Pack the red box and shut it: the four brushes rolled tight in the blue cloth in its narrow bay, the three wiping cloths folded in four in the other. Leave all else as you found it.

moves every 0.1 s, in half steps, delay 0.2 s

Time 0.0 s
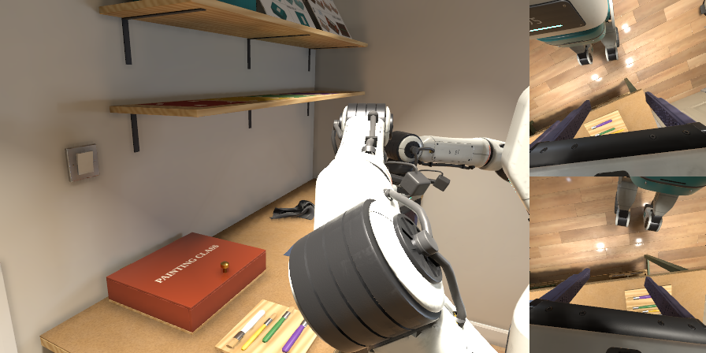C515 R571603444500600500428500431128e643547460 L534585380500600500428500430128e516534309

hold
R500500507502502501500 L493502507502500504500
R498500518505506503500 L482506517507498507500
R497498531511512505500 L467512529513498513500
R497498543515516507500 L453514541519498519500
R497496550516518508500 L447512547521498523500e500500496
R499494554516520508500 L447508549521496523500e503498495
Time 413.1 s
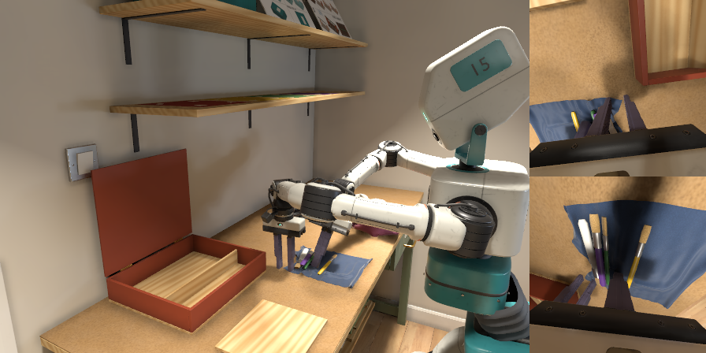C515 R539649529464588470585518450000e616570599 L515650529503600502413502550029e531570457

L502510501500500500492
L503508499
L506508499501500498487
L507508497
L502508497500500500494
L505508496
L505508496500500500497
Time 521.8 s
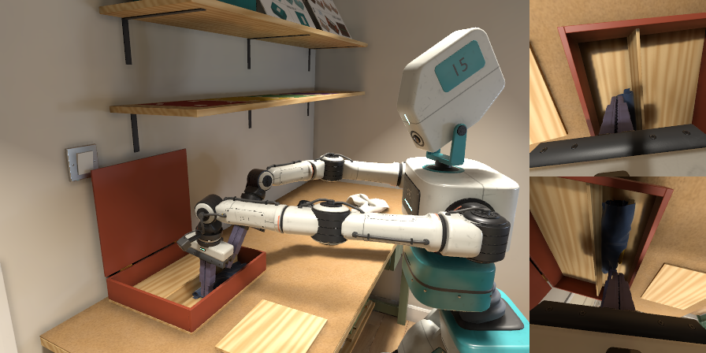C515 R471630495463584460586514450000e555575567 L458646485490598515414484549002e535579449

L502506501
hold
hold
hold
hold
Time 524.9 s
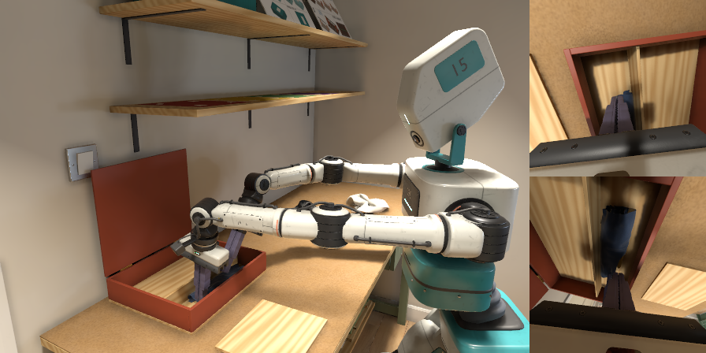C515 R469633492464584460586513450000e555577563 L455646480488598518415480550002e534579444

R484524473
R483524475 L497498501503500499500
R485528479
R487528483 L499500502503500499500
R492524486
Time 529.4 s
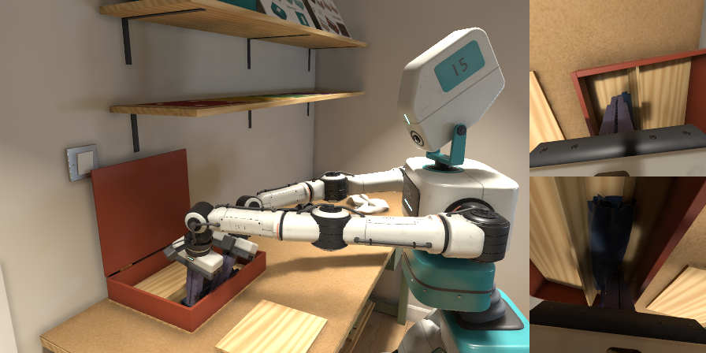C515 R463647483463584459586513450001e554586544 L450645474484597520416476549002e534580443

L496500495500500500500
L495502492499498502500
L495500492498498503500
L494500491
L494500491499500502500
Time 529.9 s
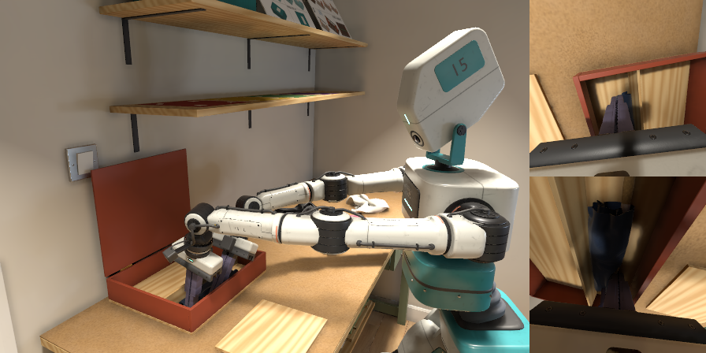C515 R463647483463584459586513450001e554586544 L449645472482596519416475548002e534580438

L495502492
L495500492499500502500
L495500492499500502500
L495500492
L497502493499498502500
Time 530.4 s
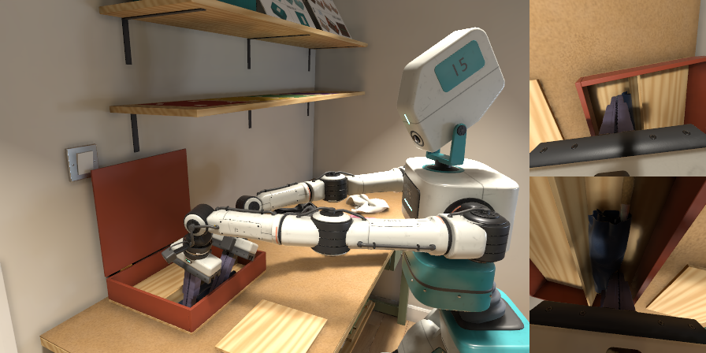C515 R463647483463584460586513450000e554586544 L448645470480596519417474549002e533580436

hold
L498500499
hold
hold
hold
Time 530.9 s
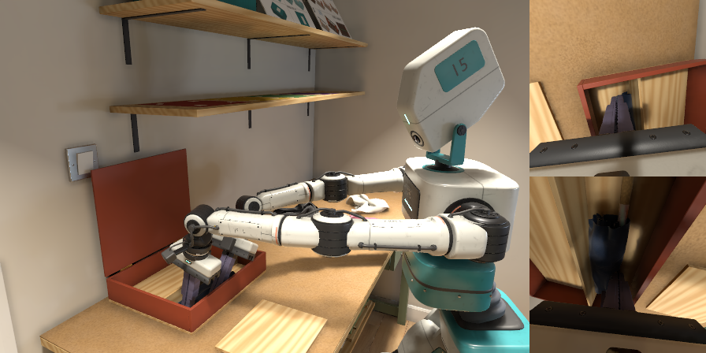C515 R463647483463584460586513450001e554586544 L448645469479596518417473548002e533580434

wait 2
R501490498502500501500
R504480498
R507466507504502498500
R512460519506502494506
R511456524506500494500
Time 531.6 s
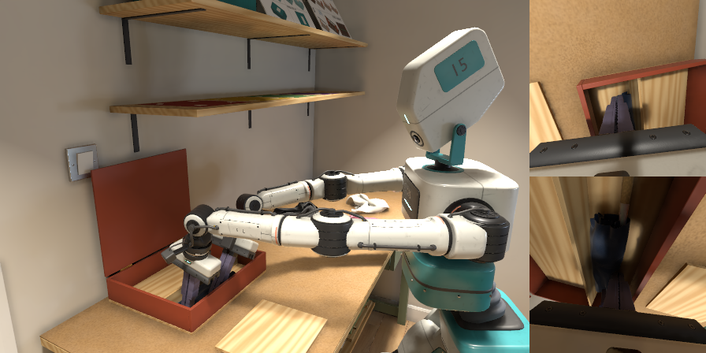C515 R463645483463584460586514450000e554585545 L448645469479596518417473548002e533580435

R512460526506500494508
R515472533507500493500e499472516
R516486541510502492504e498476518
R518494547511502490500e502482520
R520500551509500489504
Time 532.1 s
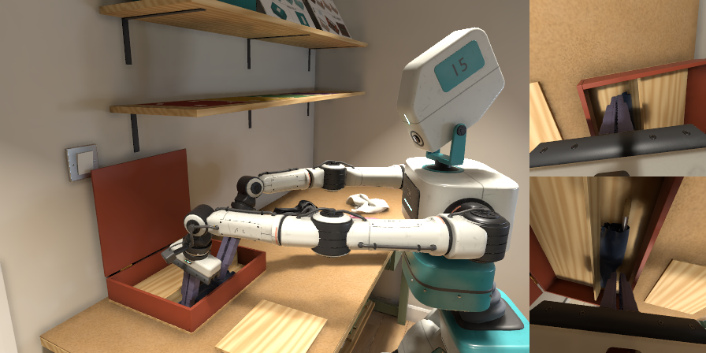C515 R467634491468589467586513450011e554576551 L448645469479596518417473548002e533580435

R519502552509500489500
R519502552511502490505
R520502551512502489500
R519502552512500489504
R519502552511500490500
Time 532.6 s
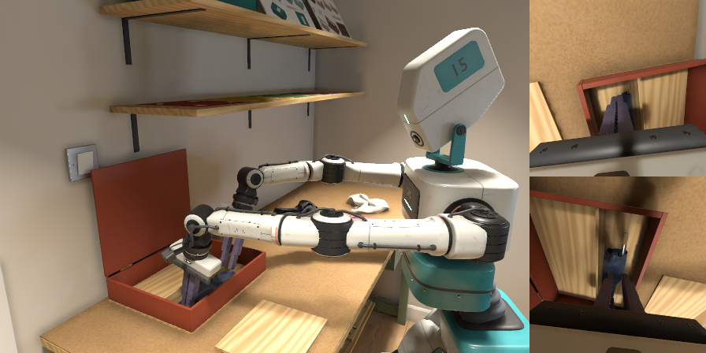C515 R471634503475593475586510450020e554574556 L448645469479596518417473548002e533580435

R520502551509502489500
R516500541508502491500
R511500528506500494500
R506500513
R502500504501500498503
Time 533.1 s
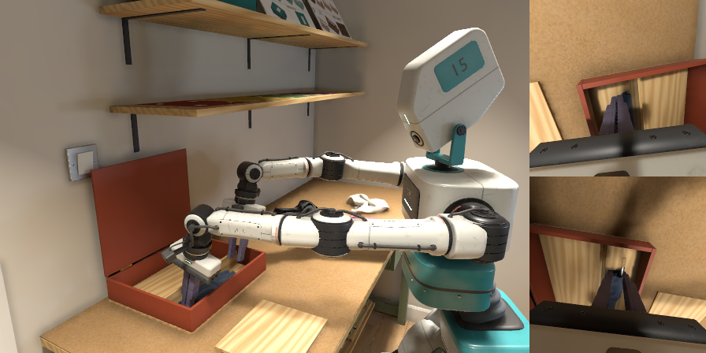C515 R476634516483597484586506450024e555573561 L448645469479596518417473548002e533580435

hold
hold
hold
hold
hold
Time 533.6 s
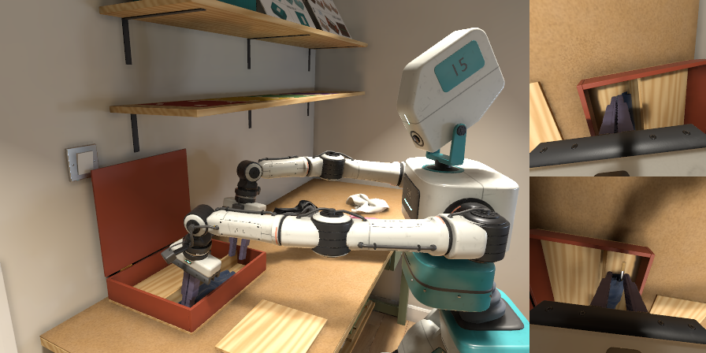C515 R477634518485598485586506450027e555573561 L448645469479596518417473548002e533580435

R500506500497500501500
R503512499492500502506e503502525
R504518500488500504500
R503520502484500506509
R506522502482500505500
R505522503481500504504
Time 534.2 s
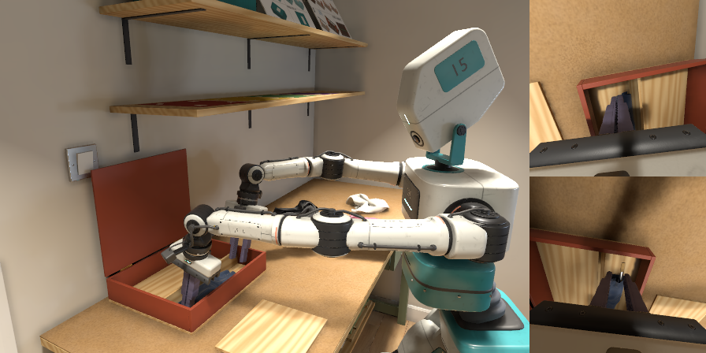C515 R478637518482596479586505450036e556573566 L448645469479596518417473548002e533580435

R504522500480498506500
R504522500482498505500
R504518500485500505500
R502512501491500504500
R502506501494500501500
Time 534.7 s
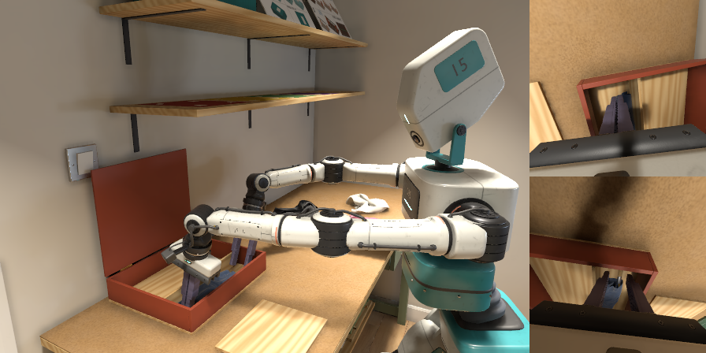C515 R479643518478590463586501450040e559581579 L448645469479596518417473548002e533580435

R500502500497500501503
hold
hold
hold
hold
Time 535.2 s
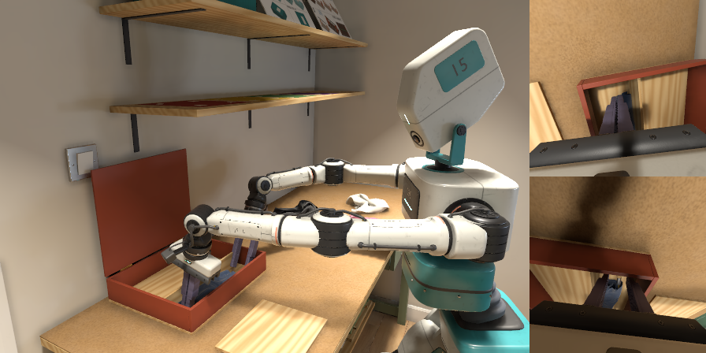C515 R479644518476588459586500450043e561583583 L448645469479596518417473548002e533580435

hold
hold
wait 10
R500502500504500498497
R502504501507498497500
R503506499508498495500
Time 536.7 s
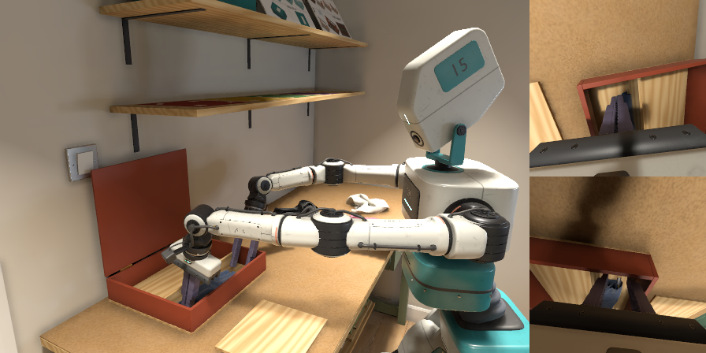C515 R479644518476588459586500450043e561583583 L448645469479596518417473548002e533580435

R502506501510498495500
R500508500511498493497
R502508501514498492500
R503506499513498494497
R503504499511498493500
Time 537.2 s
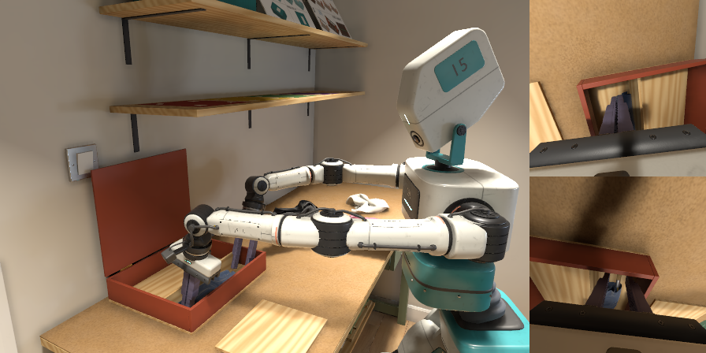C515 R480646518481592466587500451037e558582577 L448645469479596518417473548002e533580435

R502506501509498494497
R500504500507498497500
R500502500506498499497
R500500500503500499500
R500500500500500500497
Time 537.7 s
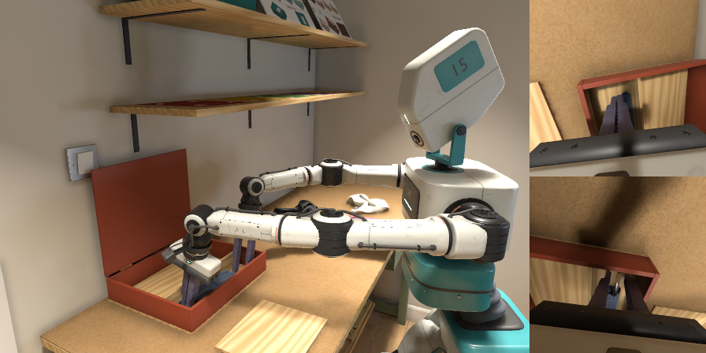C515 R480647518487596475588500453031e556580569 L448645469479596518417473548002e533580435

hold
R500500500500500500497
R501500498
R501500498500500500497
R500500500
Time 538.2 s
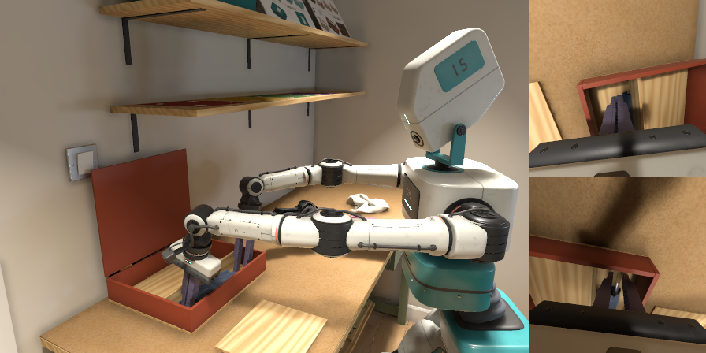C515 R480647519487596476588500453022e556580568 L448645469479596518417473548002e533580435

R500500500500500500497
hold
R500500500500500500497
hold
R500500500500500500497
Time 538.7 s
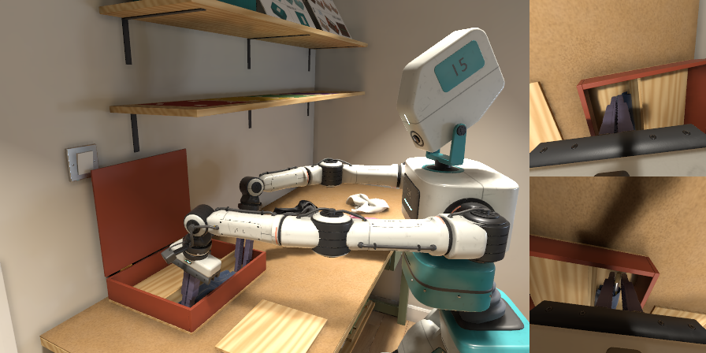C515 R480647518487596476588500453016e556580569 L448645469479596518417473548002e533580435

hold
hold
hold
hold
hold
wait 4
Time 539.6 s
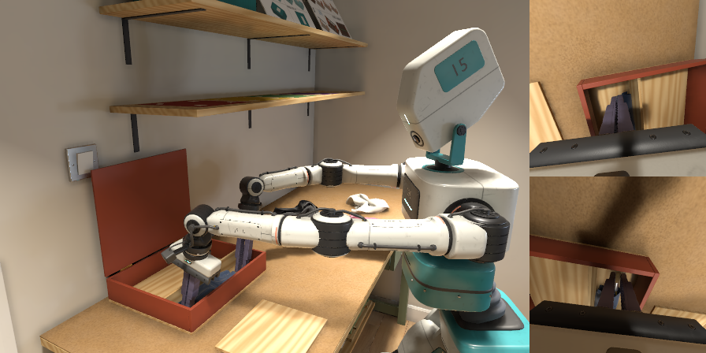C515 R480647518487596476588500453012e556580569 L448645469479596518417473548002e533580435

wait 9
R501500503 L499500497
R502500504
R503500507 L498500496
R503500507 L498500496
R504500509 L498500496499500502500
R504500509 L499502494
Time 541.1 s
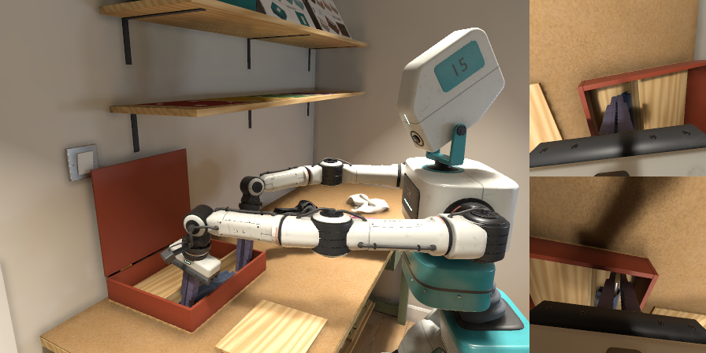C515 R481647519487596476588500453012e556580570 L447645468479596518417473548002e533580435

R505500508 L499500494
R505500508 L499500494
R505500508 L498500496
R504500509498502499500 L498500496499500502500
R503500507 L499500497
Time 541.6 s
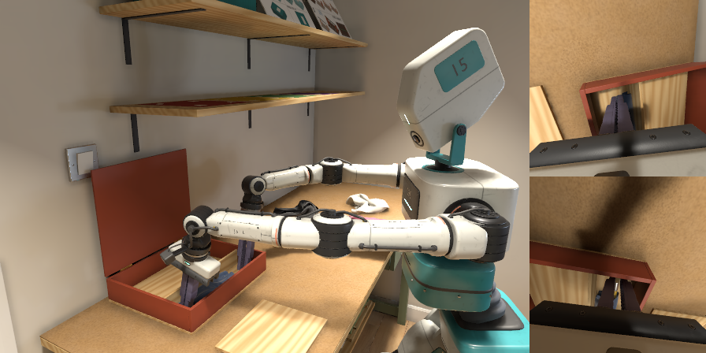C515 R482647522487596476588500453012e557580572 L447645467479596517417473548002e533580433

hold
R502500501
hold
hold
hold
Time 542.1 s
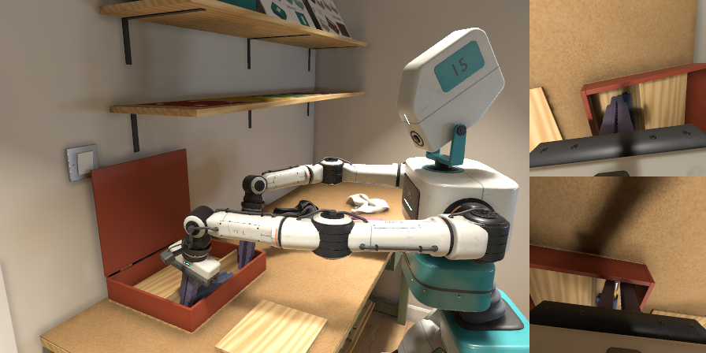C515 R482647523487596475588499453012e557580574 L447645466478596517417472548002e533580432

hold
R498500499499502502500e502492504 Le499500502
R498500499499504502500 L501500498
R498498499499506502500
R497498501499506502500 L501500498
R497498501498506503500 L503500499
R498498499496506502500
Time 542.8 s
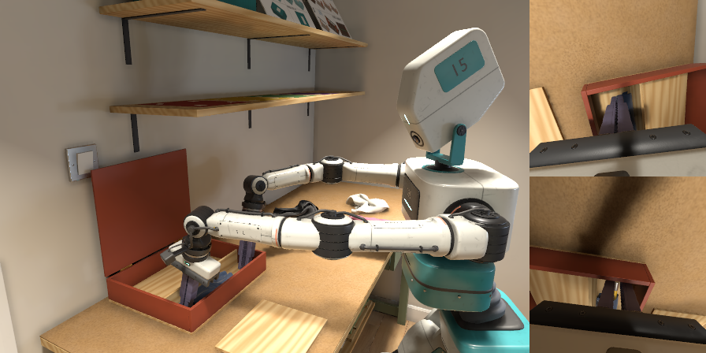C515 R482647523486596475587500450012e558579575 L447645466478596517417472549002e533580431

R498498499497506501500 L503500499
R498500499500506500500 L503500499
R500500500500506500500
R500500500
hold
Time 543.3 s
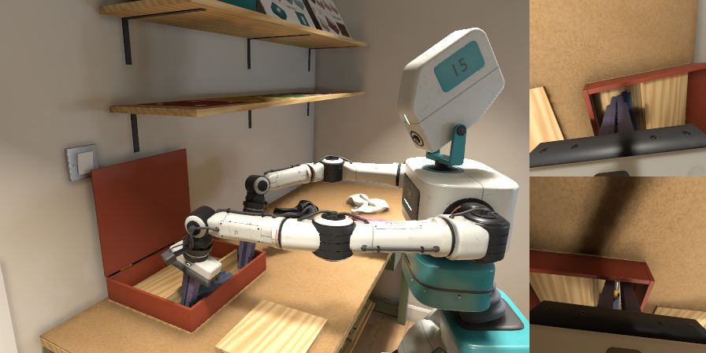C515 R482647522483595475584500446013e558579577 L448645466478596517417472549002e533579429

hold
hold
hold
hold
hold
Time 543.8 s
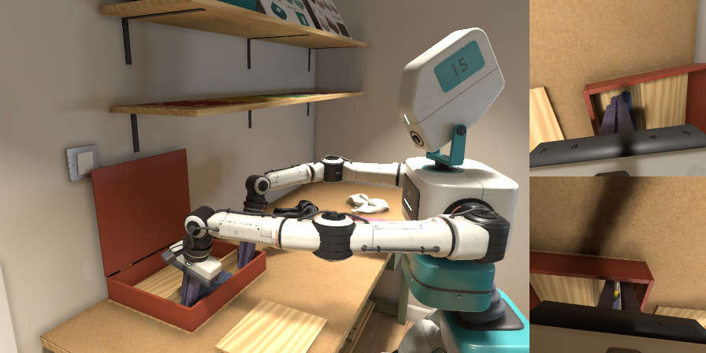C515 R482647522483595474583500445012e558579577 L448645466478596517417472548002e533579429

hold
hold
hold
hold
hold
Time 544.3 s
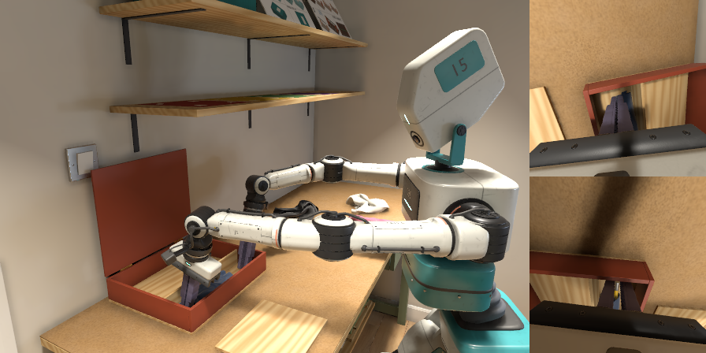C515 R482647522483595474583500445012e558579577 L448645466478596517417472548002e533579429

hold
hold
hold
hold
hold
hold
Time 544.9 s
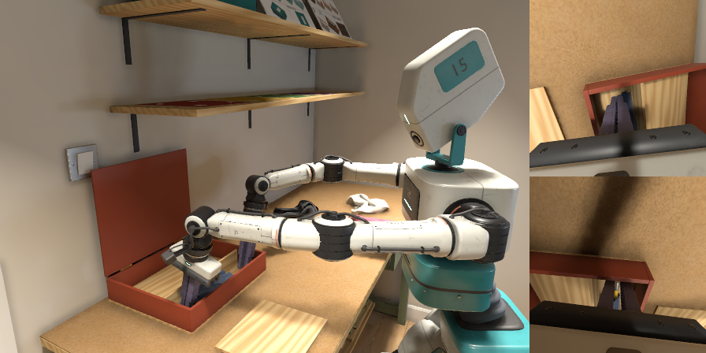C515 R482647522483595474583500445012e558579577 L448645466478596517417472548002e533579429

hold
hold
hold
hold
hold
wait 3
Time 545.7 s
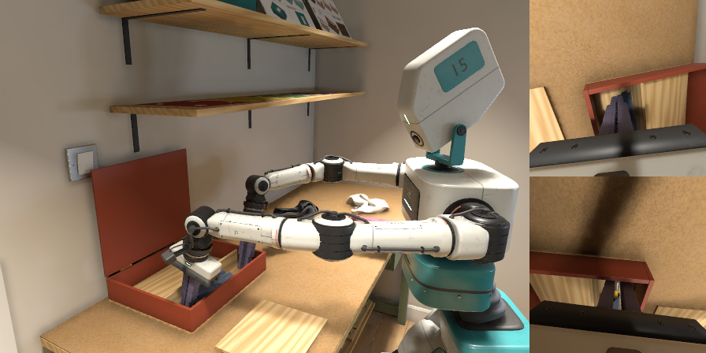C515 R482647522483595475583500445012e558579577 L448645466478596517417472548002e533579429

hold
hold
hold
hold
hold
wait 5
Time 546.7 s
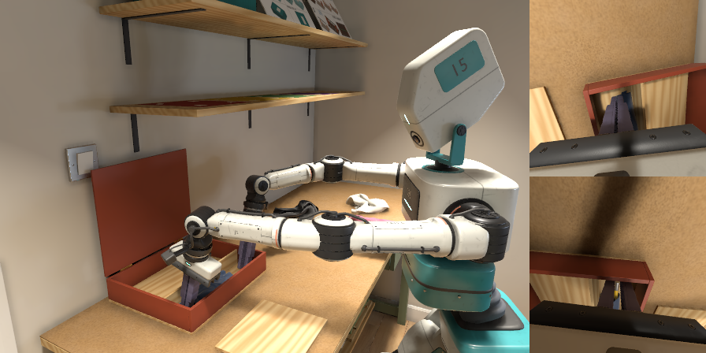C515 R482647522483595474583500445012e558579577 L448645466478596517417472548002e533579429

hold
hold
hold
hold
hold
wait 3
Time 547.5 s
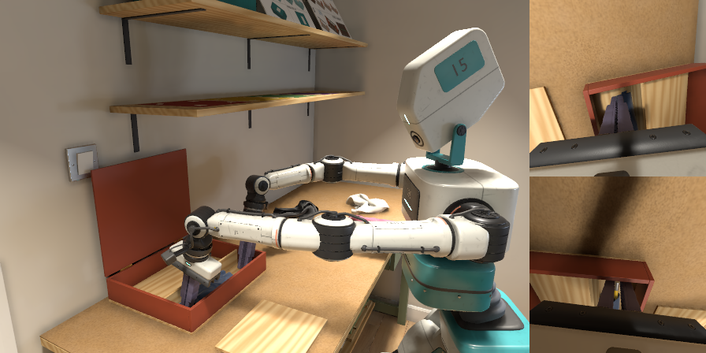C515 R482647522483595474583500445012e558579577 L448645466478596517417472548002e533579429

hold
hold
hold
hold
hold
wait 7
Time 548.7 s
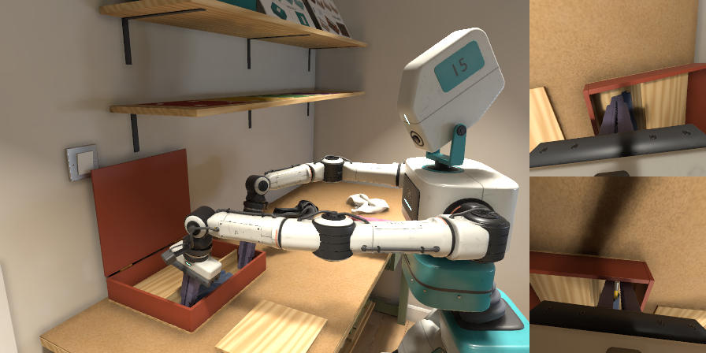C515 R482647522483595475583500445012e558579577 L448645466478596517417472548002e533579429

hold
hold
hold
hold
hold
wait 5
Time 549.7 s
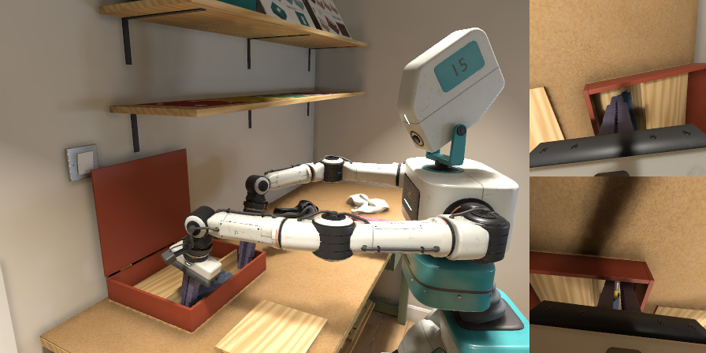C515 R482647522483595474583500445012e558579577 L448645466478596517417472548002e533579429

hold
hold
hold
hold
hold
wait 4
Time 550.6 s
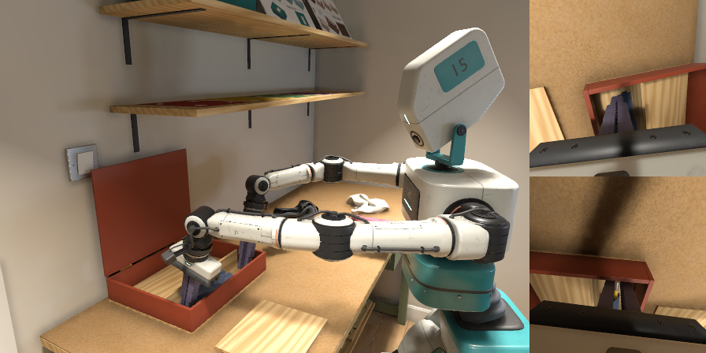C515 R482647522483595475583500445012e558579577 L448645466478596517417472548002e533579429

hold
hold
hold
hold
hold
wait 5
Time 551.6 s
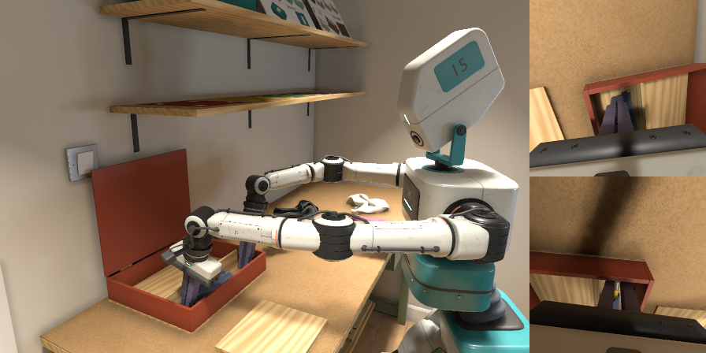C515 R482647522483595475583500445012e558579577 L448645466478596517417472548002e533579429

hold
hold
hold
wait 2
R500500500499502502497
R501500498499502502497
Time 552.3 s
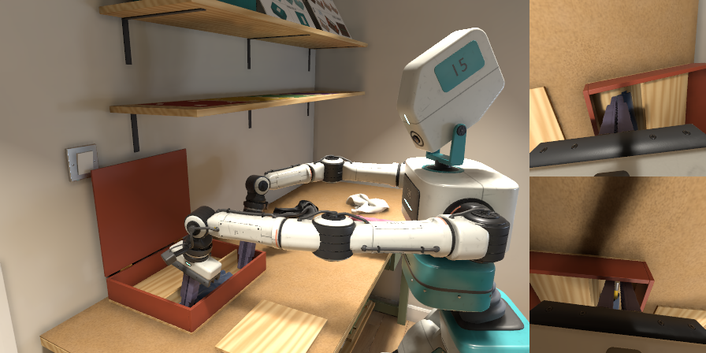C515 R482647522483595475583500445012e558579577 L448645466478596517417472548002e533579429

R501498498499504502497
R499498497499506502497
R501498498497508501497
R502500497498508499497
hold
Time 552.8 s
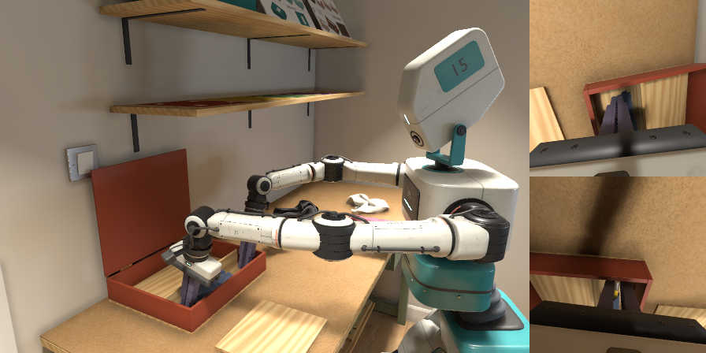C515 R482646522481595474582501443012e559579579 L448645466478596517417472548002e533579429

R501500498500504500500
hold
hold
hold
hold
